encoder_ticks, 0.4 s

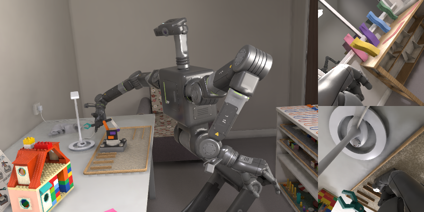R joints 43 84 -70 55 -21 83 -113, 372 -537 156, 43 90 5, -5 7 -100, 66, tips 15 -10 124, 15 99 125, 6 44 74, -10 40 66, -21 39 59. L joints 8 119 -62 126 62 -89 158, 47 621 170, -38 25 -89, 52 -74 -42, 35, tips 15 -12 124, 15 -81 125, 7 -44 74, -10 -41 66, -22 -39 60. Torso joints 283. Base. Camera 665 1323 696, -35 -90 -24, -92 38 -7
2536,3003,1249,2672,1811,2996,761,66,15,-10,124,15,99,125,6,44,74,-10,40,66,-21,39,59,2135,3407,1340,3483,2759,1036,3844,35,15,-12,124,15,-81,125,7,-44,74,-10,-41,66,-22,-39,60,283,0,0,2048

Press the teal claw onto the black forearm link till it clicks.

2511,3158,1242,2919,1855,2791,950,38,15,9,125,15,78,125,6,44,73,-10,40,66,-21,39,59,2135,3406,1341,3483,2759,1035,3844,35,15,-12,124,15,-81,125,6,-44,73,-10,-41,65,-21,-39,60,283,0,0,2048
